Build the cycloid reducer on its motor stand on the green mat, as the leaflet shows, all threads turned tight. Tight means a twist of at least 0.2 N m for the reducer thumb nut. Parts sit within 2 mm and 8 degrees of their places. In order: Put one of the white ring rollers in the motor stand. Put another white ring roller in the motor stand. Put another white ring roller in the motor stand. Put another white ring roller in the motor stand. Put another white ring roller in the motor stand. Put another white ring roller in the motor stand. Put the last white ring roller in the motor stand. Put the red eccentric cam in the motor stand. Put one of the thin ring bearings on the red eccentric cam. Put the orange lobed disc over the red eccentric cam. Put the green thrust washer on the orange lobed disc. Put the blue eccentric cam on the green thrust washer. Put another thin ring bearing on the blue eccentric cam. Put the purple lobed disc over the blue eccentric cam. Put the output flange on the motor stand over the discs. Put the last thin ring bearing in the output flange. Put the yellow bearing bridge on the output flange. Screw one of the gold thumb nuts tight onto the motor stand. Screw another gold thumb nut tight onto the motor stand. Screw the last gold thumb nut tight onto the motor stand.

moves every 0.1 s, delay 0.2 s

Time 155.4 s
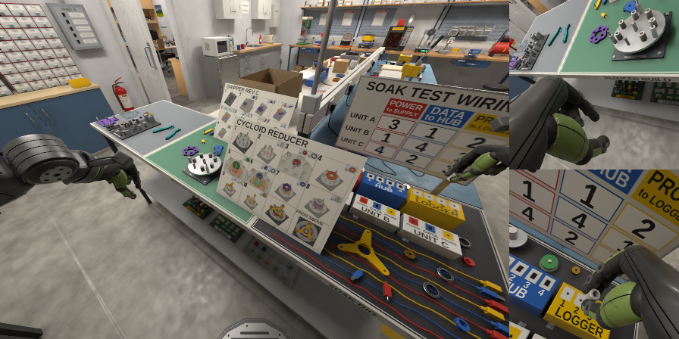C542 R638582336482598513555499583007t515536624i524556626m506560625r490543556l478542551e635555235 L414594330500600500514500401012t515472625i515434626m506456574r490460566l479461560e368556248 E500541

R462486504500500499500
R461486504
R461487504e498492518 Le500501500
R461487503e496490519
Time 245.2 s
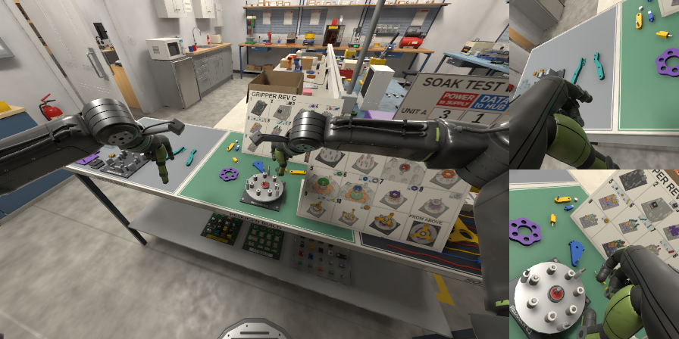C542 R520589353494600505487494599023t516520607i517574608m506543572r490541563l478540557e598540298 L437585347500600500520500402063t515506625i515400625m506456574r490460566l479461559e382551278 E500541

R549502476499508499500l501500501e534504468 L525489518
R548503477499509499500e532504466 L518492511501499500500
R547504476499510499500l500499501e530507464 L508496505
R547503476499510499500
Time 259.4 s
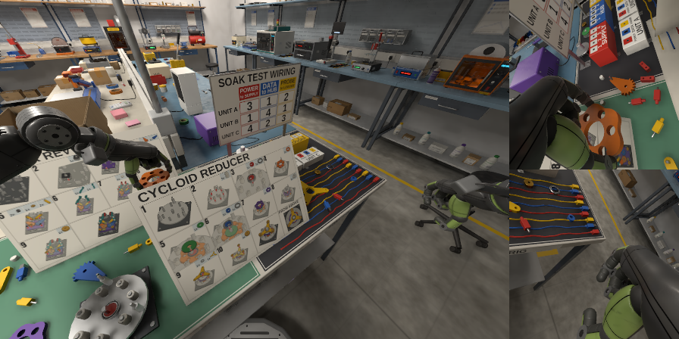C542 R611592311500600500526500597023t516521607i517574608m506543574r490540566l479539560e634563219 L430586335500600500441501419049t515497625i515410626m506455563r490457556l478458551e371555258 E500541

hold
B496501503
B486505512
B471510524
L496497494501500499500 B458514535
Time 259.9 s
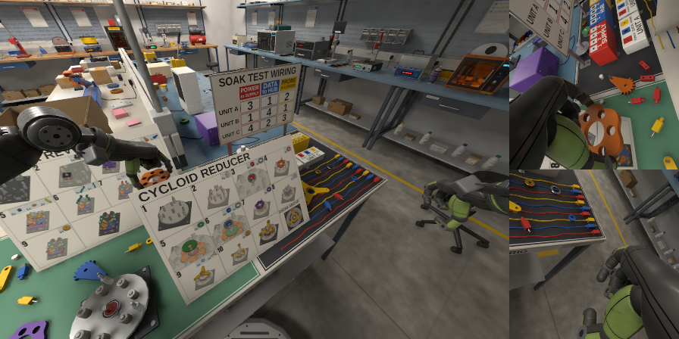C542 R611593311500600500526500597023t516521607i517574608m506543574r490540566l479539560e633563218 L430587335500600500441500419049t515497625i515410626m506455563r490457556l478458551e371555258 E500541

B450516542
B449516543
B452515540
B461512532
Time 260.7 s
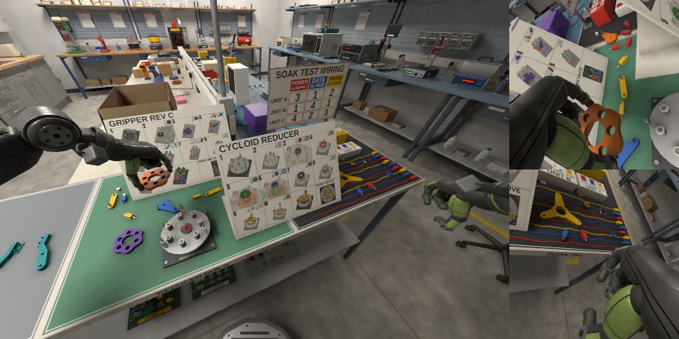C542 R611592312500600501526499597023t516521607i517574608m506543574r490540566l479539560e635563221 L430586336501600501441502419049t515497625i515410626m506455563r490457556l478458551e372555261 E500541

hold
hold
hold
hold
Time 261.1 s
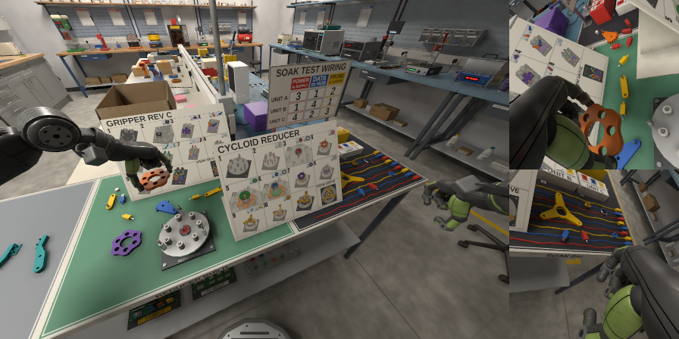C542 R611593311500600500526500597023t516521607i517574608m506543574r490540566l479539560e633563218 L430587335501600500441501419049t515497625i515410626m506455563r490457556l478458551e371555257 E500541

hold
hold
L504503496500504500500
L508507489500509500500
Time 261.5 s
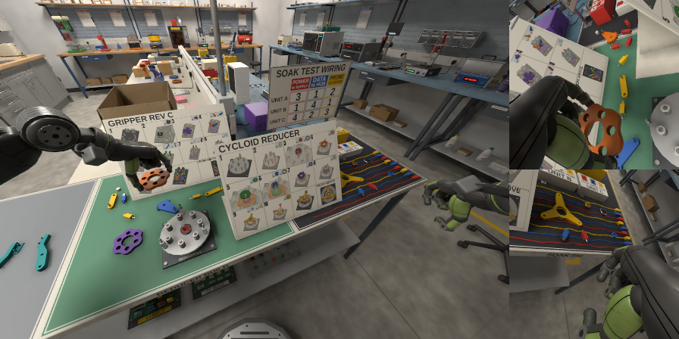C542 R611592311500600500526500597023t516521607i517574608m506543574r490540566l479539560e634563219 L430587335501600501441501419049t515497625i515410626m506455563r490457556l478458551e371555258 E500541

L512511484501513501500
L515513481501516501500
L516514480500517501500
L516515480500517500500
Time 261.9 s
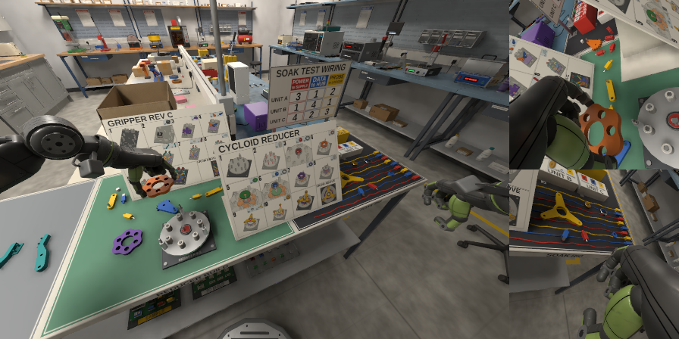C542 R611592311500600500526500597023t516521607i517574608m506543574r490540566l479539560e634563219 L434591331500600501430501429049t515497625i515410626m506455563r490457556l478458551e370556257 E500541

L516515480500517500500
L516515480500518500500
L516514480501517500500
L516516480501517500500
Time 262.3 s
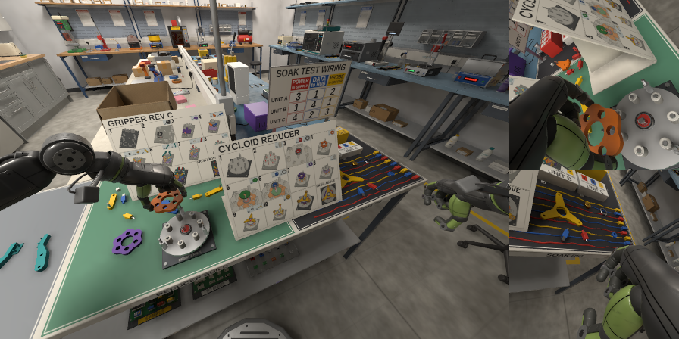C542 R611592311500600500526500597023t516521607i517574608m506543574r490540566l479539560e634563219 L441597322500600502413501450049t515497625i515410626m506455563r490457556l478458551e370558256 E500541

L514520482501516501500
L512523485500513500500
L507523491500508500500
L502519496
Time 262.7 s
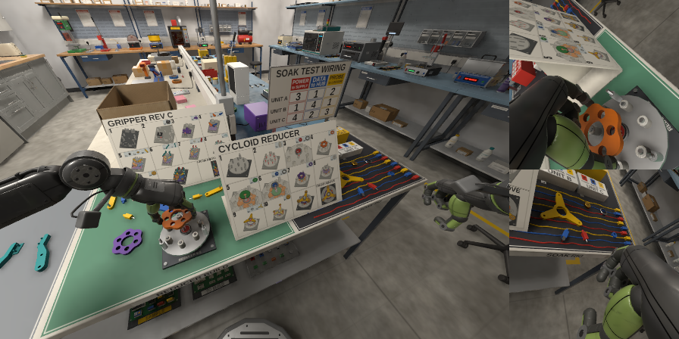C542 R611592311500600500526500597023t516521607i517574608m506543574r490540566l479539560e634563219 L448606314499600503404500473049t515497625i515410626m506455563r490457556l478458551e370560257 E500541

L500510499
hold
hold
L500501501
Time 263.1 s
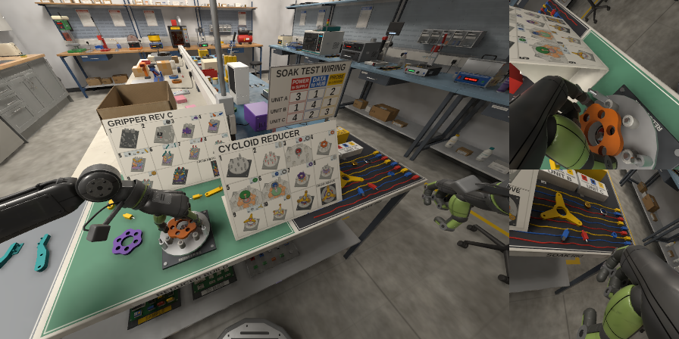C542 R611592311500600500526500597023t516521607i517574608m506543574r490540566l479539560e634563219 L449612312500600503403500477049t515497625i515410626m506455563r490457556l478458551e371562257 E500541

L500502502
L500503502501499500500
L500502501
L500502500500500500500
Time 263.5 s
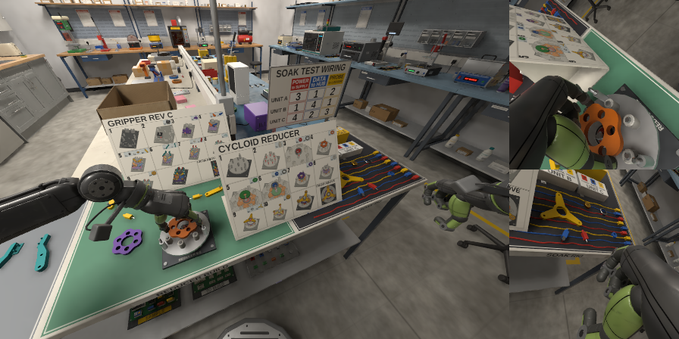C542 R611592311500600500526500597023t516521607i517574608m506543574r490540566l479539560e634563219 L449613313500600503403500477049t515497625i515410626m506455563r490457556l478458551e371562258 E500541

hold
L500502500
hold
L499502499
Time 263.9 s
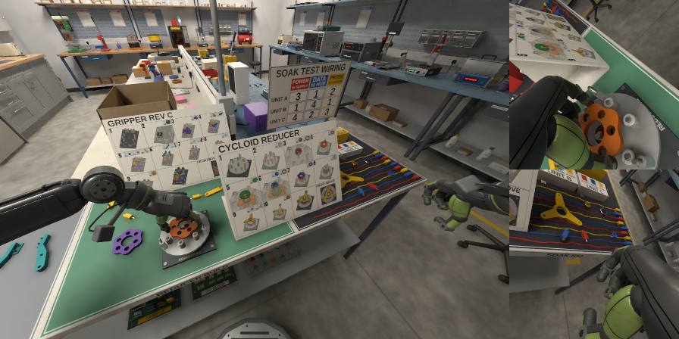C542 R611592311500600500526500597023t516521607i517574608m506543574r490540566l479539560e634563219 L449614313500600504403501477049t515497625i515410626m506455563r490457556l478458551e371563258 E500541

L499503499
L500503499
L500502500
Lt499486500i502513500
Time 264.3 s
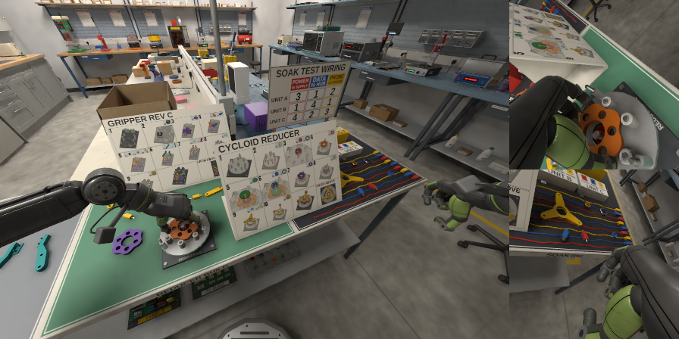C542 R611592311500600500526500597023t516521607i517574608m506543574r490540566l479539560e634563219 L449615313500600504403500477050t515497624i515411626m506455563r490457556l478458551e371563258 E500541

L499500500
hold
hold
L500504500
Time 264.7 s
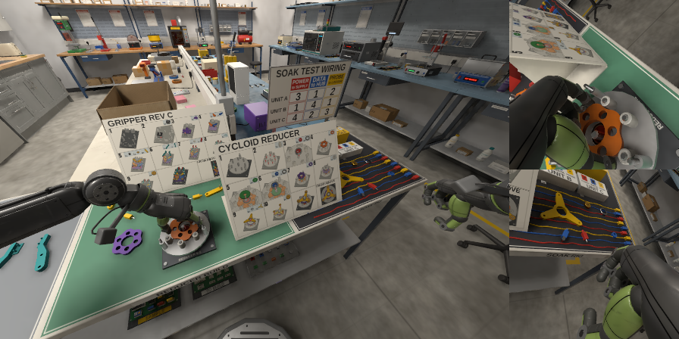C542 R611592311500600500526500597023t516521607i517574608m506543574r490540566l479539560e634563219 L449616313500600504403501477049t514497624i516410626m506455563r490457556l478458551e371563258 E500541

L500508500
L500509499t502486500i500513500
L499508500
hold
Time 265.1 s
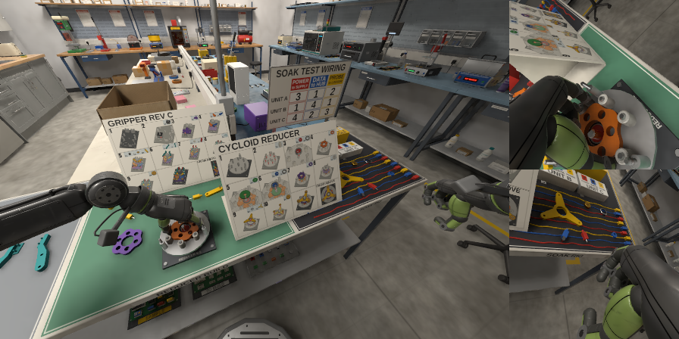C542 R611592311500600500526500597023t516521607i517574608m506543574r490540566l479539560e634563219 L449618313500600504403501477050t513497624i516411626m506455563r490457556l478458551e371564258 E500541

L499502500
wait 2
Lt501493500i500506500
Lt500501500i500501500
Lt500502500i500498500
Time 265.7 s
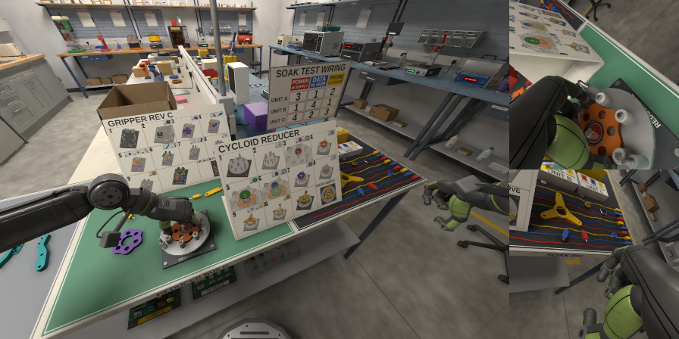C542 R611592311500600500526500597023t516521607i517574608m506543574r490540566l479539560e634563219 L449619313500600504403501477050t514497624i516411626m506455563r490457556l478458551e371564258 E500541

Lt500504500i500496500
Lt500503500
hold
Lt500503500
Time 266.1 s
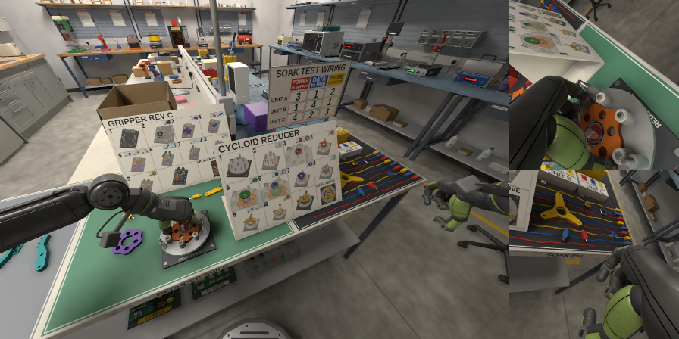C542 R611592311500600500526500597023t516521607i517574608m506543574r490540566l479539560e634563219 L449619314500600504403501477054t514500624i516408626m506455563r490457556l478458551e371564258 E500541

L499502499
Li500499500
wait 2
Rt504501501i499503502m500500501
Rt523513503i499518507m499499515r500500506l500500501 Lt501501500
Rt543532498i501542506m498528545r498507531l500500514
Rt547551484i505559492m497581545r494547553l493521540 Li501499500
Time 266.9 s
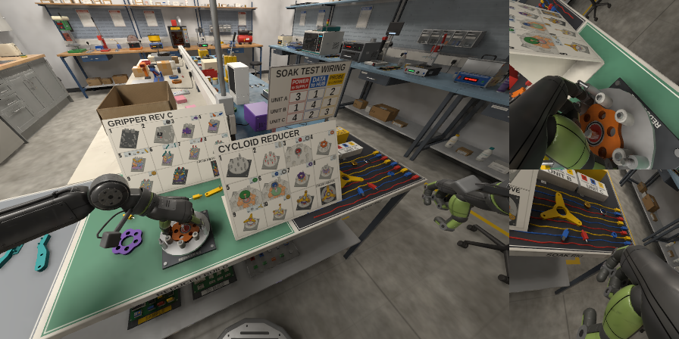C542 R611592311500600500526500597023t517521607i517574608m506543574r490540566l479539560e634563219 L449620313500600504403501477057t514502624i516406626m506455563r490457556l478458551e371564258 E500541

Rt529561470i508547486m499603517r490592535l483564537 Li501499501
Rt499557467i508525486m500580488r492593504l479578514
Rt488536478i507509492r499563479l486564487 Lt501500500
Rt486517489i504506494m500511491r502523483l495529483
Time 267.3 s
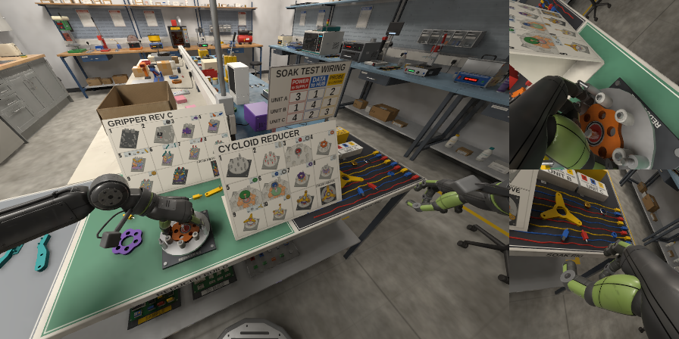C542 R611592311500600500526500597040t570567596i520633607m503612626r483580621l473558599e634563219 L449620313500600504403501477058t514503624i516405626m506455563r490457556l478458551e371564258 E500541

Rt492504500i502504496m500507494r502509491l501510492
Rt496501500m500505495r501501498l501503497 Lt501497501i499499500m500502511r500503510l501503508
Rm500503496r500503496 Lt501491501i499505500m500502509r500502508l501502507
Rl500501498 Lt501485501i499511501m500501504r500501504l501501503
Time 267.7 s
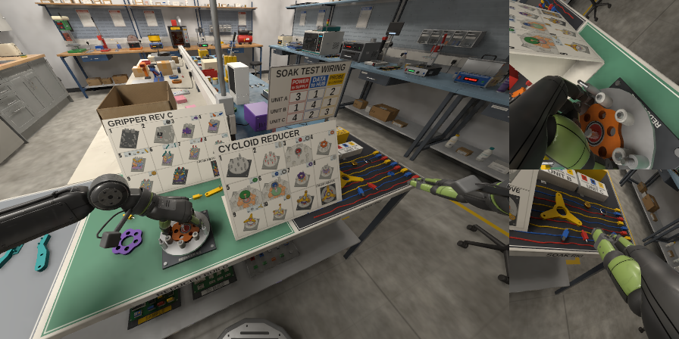C542 R611592311500600500526500597028t557604574i526643597m504650606r483642602l459622587e634563219 L449620313500600504403501477058t514503624i516405627m506455563r490457556l478458551e371564258 E500541

Rl500502498 Lt501484501i500513501m500500497r500500497l500500498
Lr500500497l501500497
Lt501492500i500504500m500500497r500500497l500499498
Rl499502498 Lt501502500i500495499m500500497r500499497l501499498
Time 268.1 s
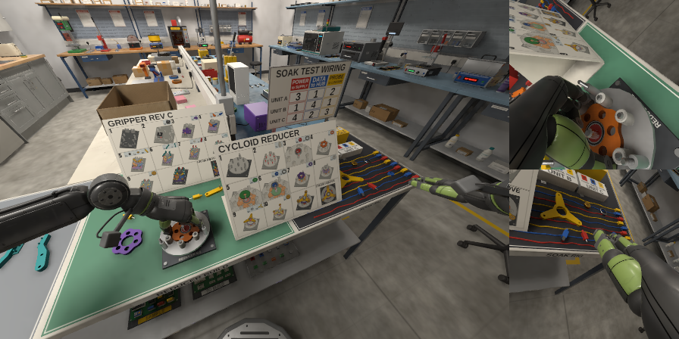C542 R611592311500600500526500597030t555604574i526643597m504653602r483642602l461622587e634563219 L449619313500600504403500477050t514498625i515409627m506457569r490459562l479460556e371564258 E500541

Lm500499499r500499499l500499499
Li500495499m500499503r500500502l500500502
R500500501 Lm500500505r500500504l500501503
Lm500500505l500501503
